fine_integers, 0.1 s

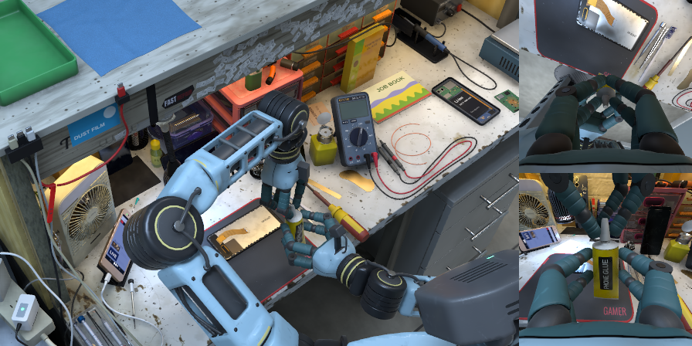R 416 236 112, 68 71 -19, 73 -68 4, 31, tips 19 -23 131, 19 24 131, -19 26 131, -19 -26 131. L 432 266 163, -7 -8 -99, 92 -39 -4, 0, tips 19 7 131, 19 -6 131, -19 -13 131, -19 14 131. Camera -345 278 1158, 65 3 -76, 10 -99 4
41605,23607,11235,-19262,-8669,-16120,3097,1858,-2329,13117,1857,2388,13089,-1857,2636,13113,-1857,-2580,13094,43176,26556,16269,25869,17229,-1690,0,1861,724,13055,1857,-561,13074,-1857,-1276,13133,-1857,1357,13105

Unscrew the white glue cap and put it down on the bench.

41605,23596,11261,-19270,-8663,-16111,1585,1859,-1995,13021,1857,1987,12994,-1857,2180,13013,-1857,-2128,12995,42173,26593,16412,20175,24580,-2320,37,1861,449,12952,1857,-164,12892,-1857,-644,12924,-1857,710,12902
